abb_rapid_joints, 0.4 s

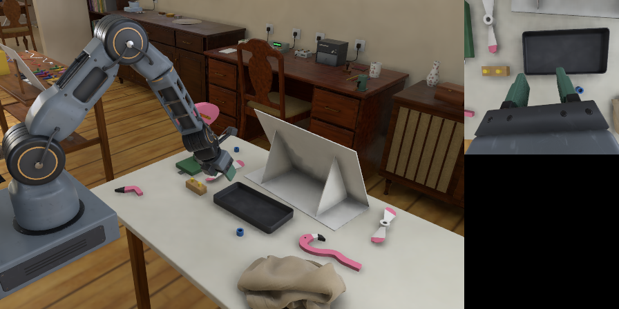R joints 12 39 115 -52 -11 -148, 561 -78 928, 55 3 -83, 16 -99 7, 50. Torso joints 585. Base. Camera -167 -838 1556, 62 62 -47, 71 -71 1
MoveAbsJ [12.0,38.9,114.9,-52.5,-10.7,-147.6], vmax, fine, tool0;
g_MoveTo 49.6;
Set_torso [585.4];
Set_base [0.0,0.0,0.0];

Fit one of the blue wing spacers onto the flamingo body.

MoveAbsJ [27.2,45.5,114.7,-68.7,-22.2,-148.0], vmax, fine, tool0;
Set_base [0.1,0.0,0.0];
